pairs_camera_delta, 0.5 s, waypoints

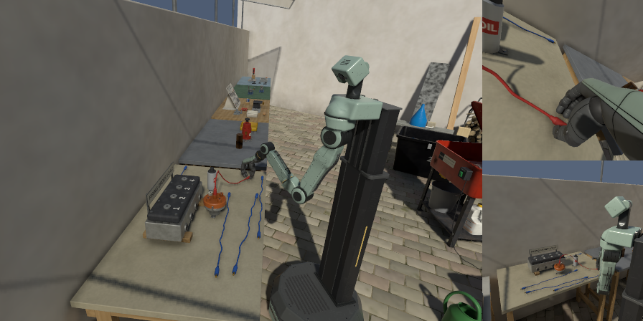R 47 101 1873, -4 91 41, -72 -31 61, 26, tips 19 33 148, 31 78 150, 8 79 149, -13 48 80. Base. Camera 870, 4 -91 -40

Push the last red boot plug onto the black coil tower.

position x=+0 y=+6 z=+3 rotation rx=-0.1 ry=+0.1 rz=+0.0 grip=-6 thumb thumb_x=+0 thumb_y=+3 thumb_z=+1 index index_x=+0 index_y=-4 index_z=+1 middle middle_x=+0 middle_y=-4 middle_z=+1 ring ring_x=+0 ring_y=+0 ring_z=-2 | base forward=+0 left=+0 turn_left=+0.0
